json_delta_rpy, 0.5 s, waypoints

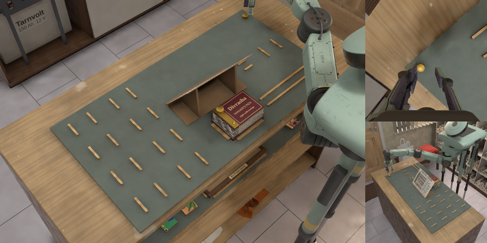R 782 -394 81, 0 0 -100, -68 73 0, 42. Base. Camera 9 820 1198, 41 -44 -80, -73 -68 -1

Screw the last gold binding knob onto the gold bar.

{"arm": {"position": {"x": 11.2, "y": 3.6, "z": -18.0}, "rotation": {"roll": -0.1, "pitch": -0.2, "yaw": 0.0}}, "base": {"forward": 0.0, "left": 0.2, "turn_left": 0.0}}
